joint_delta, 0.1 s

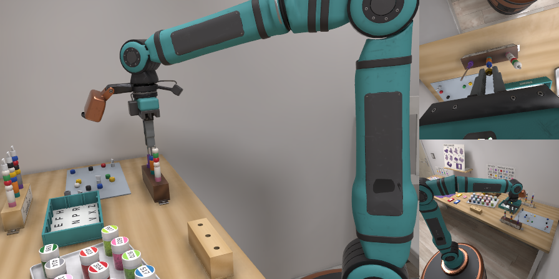R joints 59 -3 105 0 78 -40, 355 -482 137, 0 0 -100, 32 95 0, 16. Base. Camera 796 363 379, -58 -77 -25, -79 62 -6

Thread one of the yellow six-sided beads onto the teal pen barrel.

R500501506500493500484 B500500500
